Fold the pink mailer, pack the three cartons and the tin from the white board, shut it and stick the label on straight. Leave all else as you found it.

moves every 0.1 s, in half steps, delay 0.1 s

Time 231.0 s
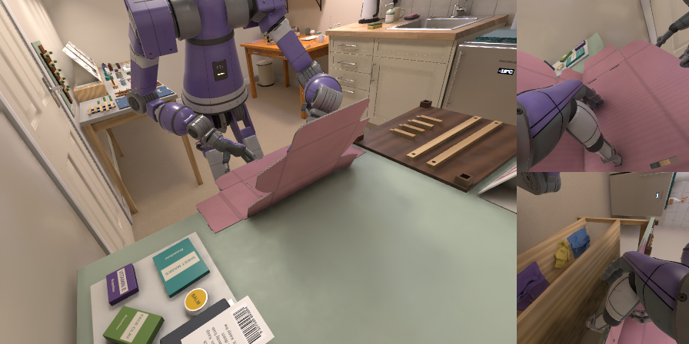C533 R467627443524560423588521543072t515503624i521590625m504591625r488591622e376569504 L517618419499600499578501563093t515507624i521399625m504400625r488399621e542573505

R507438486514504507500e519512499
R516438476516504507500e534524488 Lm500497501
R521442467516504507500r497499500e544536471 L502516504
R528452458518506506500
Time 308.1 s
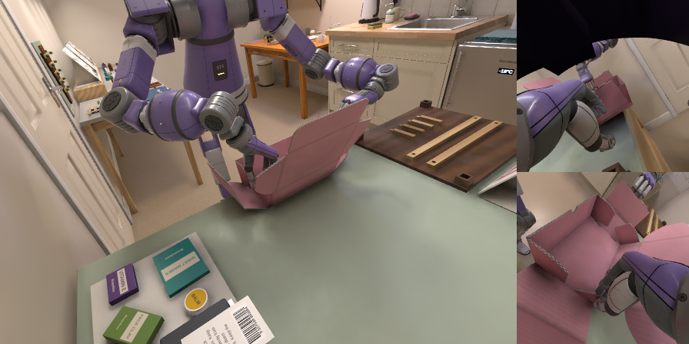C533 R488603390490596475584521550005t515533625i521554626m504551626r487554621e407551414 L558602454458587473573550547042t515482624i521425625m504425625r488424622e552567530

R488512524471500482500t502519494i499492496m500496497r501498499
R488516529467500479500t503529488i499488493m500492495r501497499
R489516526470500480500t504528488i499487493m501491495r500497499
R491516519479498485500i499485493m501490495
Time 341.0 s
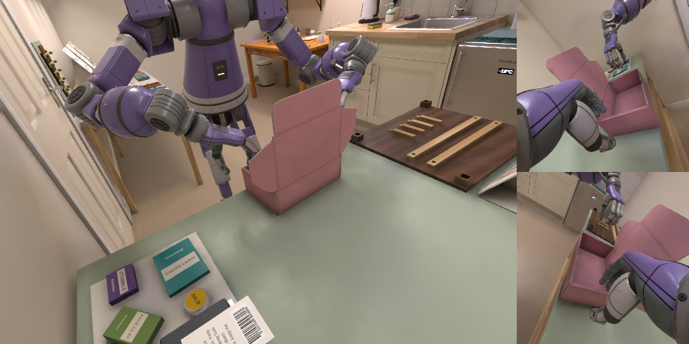C533 R475589393509600502596491527046t515516624i521578626m504577626r487578621e384545418 L549585439481594472553534578046t515484624i521423625m504423625r487422621e546572530

L500504500500500500500
hold
R500500500
L500500500
hold
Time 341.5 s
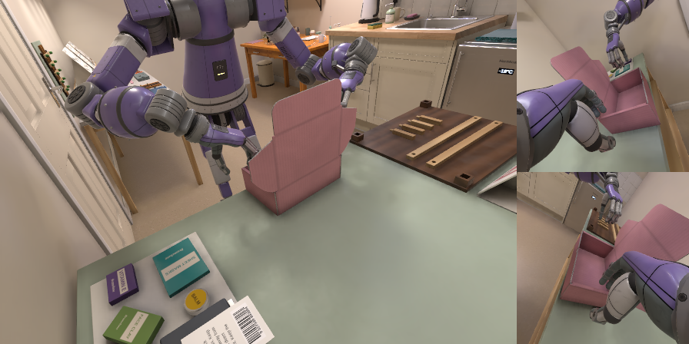C533 R475590393509600502596491527046t515516624i521578626m504577626r487578621e384545418 L549586439481594471553534578046t515484624i521423625m504423625r487422621e545572532

R498502501
hold
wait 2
R498500501500502500500 L499500498
R496500500 L498500494500502500500 B500500503
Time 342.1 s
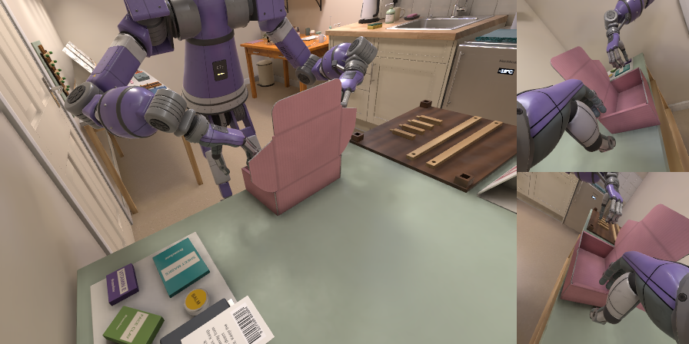C533 R475590393509600502596491527046t515516624i521578626m504577626r487578621e384545418 L549586439481594472553534578046t515484624i521423625m504423625r487422621e545572532

R491500499500502500500 L494502492501504502500 B500499506
R487500499500504500500 L492502490501504502500 B501499509
R482500499500506500500 L490500487500504500500 B501498512
R480500498500506500500 L489500483500506500500 B501498515
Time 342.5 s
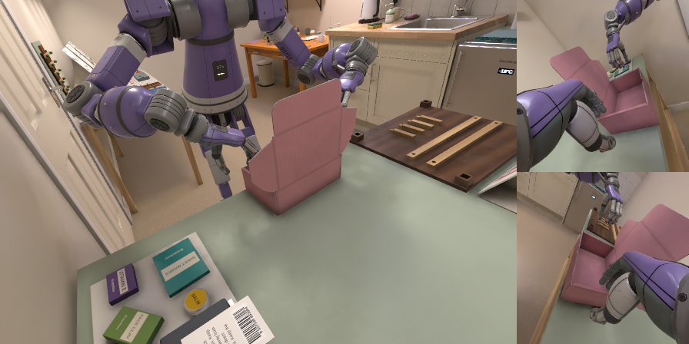C533 R474590393509600502596491527046t515516624i521578626m504577626r487578621e383545418 L549586439480594472553534577046t515484624i521423625m504423625r487422621e545572532

R476500499500506500500 L486500482500506500500 B501498517
R471500499500506500500 L485500480500508500500 B501498518
R471500499500508500500 L485500478500508500500 B501497520
R470502500500508500500 L484500476500508500500 B501497522
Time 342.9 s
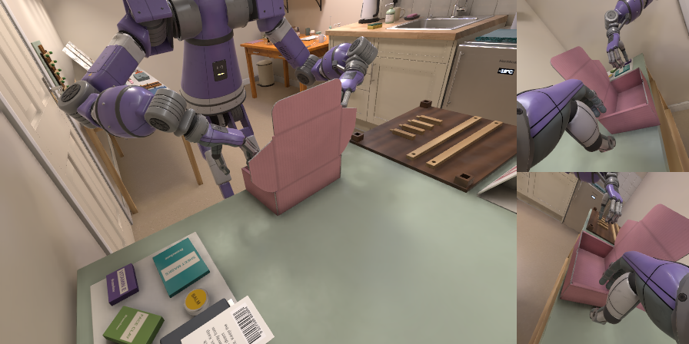C533 R474590393509600502596491527046t515516624i521578626m504577626r487578621e382543415 L549586439480594472553534577046t515484624i521423625m504423625r487422621e544572531

R467502499500510500500 L481500475500508500500 B501497523
R466500501500510500500 L480500473500510500500 B501497524
R468500500500510500500e467476509 L481500475500510500500 B501497524
R467500499501508502500 L482500473500510500500 B501497524
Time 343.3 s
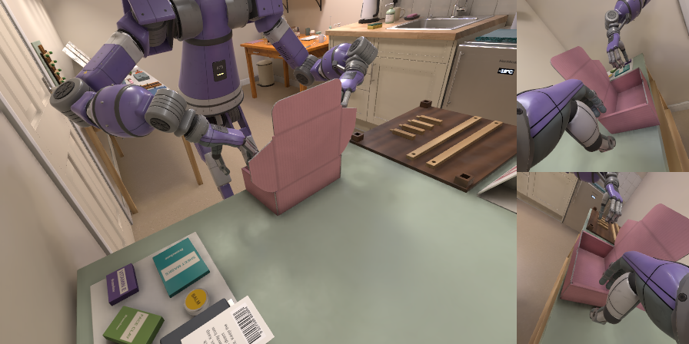C533 R475590393509600502596491527046t515516624i521578626m504577626r487578621e381541412 L549586439480594472553534578046t515484624i521423625m504423625r487422621e543572531

R467500499500508500500 L483500475499508498500 B501497523
R470500500500508500500 L484500476500508500500 B502497521
R471500499500508500500 L483500479500508500500 B502497520
R475500497500508500500 L485500480500506500500 B501497518
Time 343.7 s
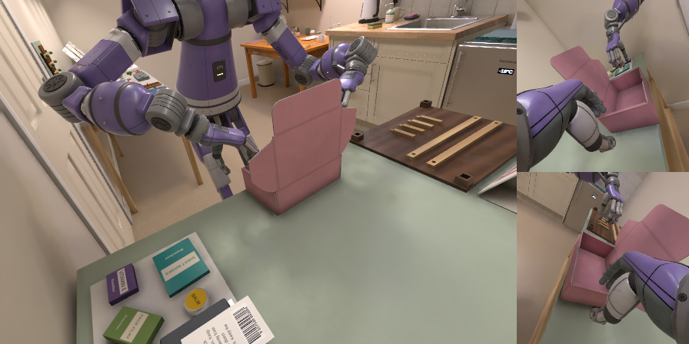C533 R475590393508600502596492527046t515516624i521578626m504577626r487578621e380536408 L550586439481594472553534578046t515484624i521423625m504423625r487422621e541572530

R476500499502506499500 L488500481500506500500 B500498517
R478500500502504499500 L489500485500506500500 B500498514
R486500502500504500500 L491500489 B501498512
R489500500 L494500490500504500500 B501499509
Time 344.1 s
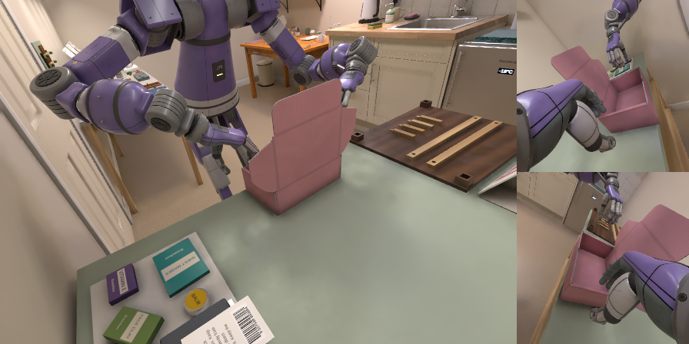C533 R475590393509600503596491527046t515516624i521578626m504577626r487578621e380532405 L550586439481594472553534578046t515484624i521423625m504423625r487422621e540572530

R493502499500502500500 L495500493 B501500506
R496500500
hold
hold
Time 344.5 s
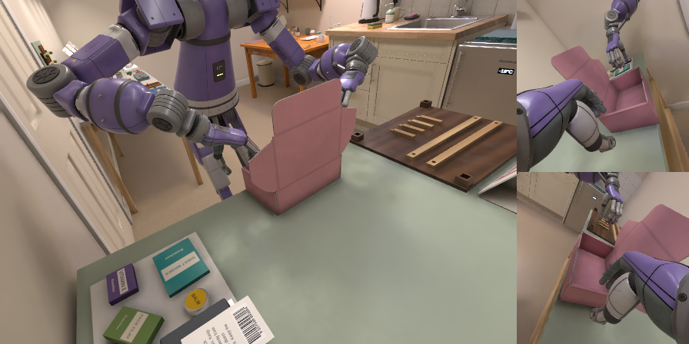C533 R475590393509600502596491528046t515516624i521578626m504577626r487578621e380531404 L550586439481594472553534578046t515484624i521423625m504423625r487422621e540572530

hold
hold
R466502464498482505500t500499500i500501500m500501500r500501500
R429504428495466509500t500493500i500507500m500507500r500506500
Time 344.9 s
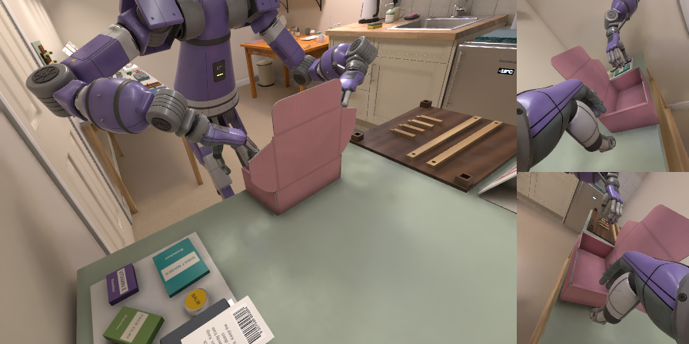C533 R475590393509600502596491528046t515516624i521578626m504577626r487578621e380530404 L550586439481594472553534578046t515484624i521423625m504423625r487422621e540572530

R414502408495462509500t500488500i500512500m500512500r500512500
R416504407498464510500t500484500i500516500m500516500r500516500
R422502400497472508500t500483501i500517500m500517500r501514500
R432502398498482505500t500484499i500513499m500517499r501516500
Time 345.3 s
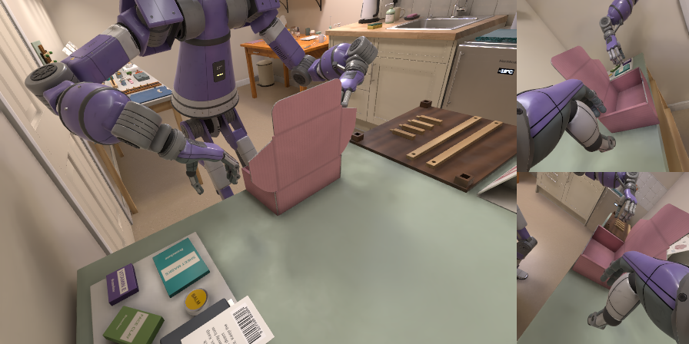C533 R459590376502600501586498551069t515505624i521589626m504589626r487590622e381530403 L550586439481594472553534578046t515484624i521423625m504423625r487422621e540572530

R436502392t500488498r500511500
R440504391i500505499r500508500
R450516404499498503500t500497499i500504499
R465526430
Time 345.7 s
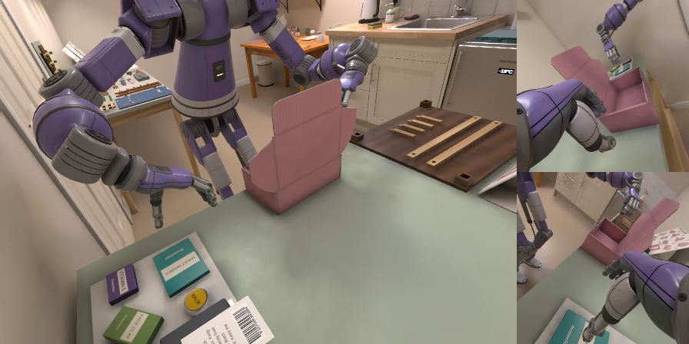C533 R445591354501600501582499557096t515489623i521603625m503606625r488606622e391533399 L550586439481594472553534578046t515484624i521423625m504423625r487422621e540572530

R480520463
hold
hold
hold
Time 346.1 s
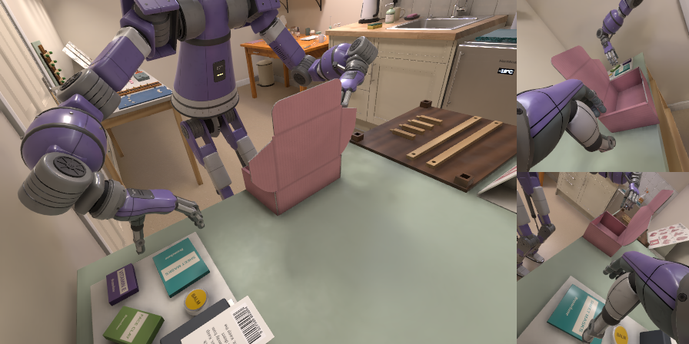C533 R441594345501600500581499558096t515488623i521606624m503606625r488607622e401534395 L550586439481594472553534578046t515484624i521423625m504423625r487422621e540572530

hold
hold
hold
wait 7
R499534498
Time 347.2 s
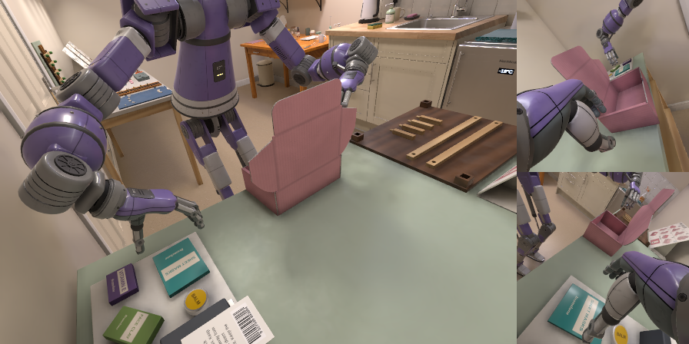C533 R441594345500600500581500558096t515488623i521606624m503606625r488607622e401534395 L550586439481594472553534578046t515484624i521423625m504423625r487422621e540572530

R499566498
R499578498
R499570498500502500500
R499562498
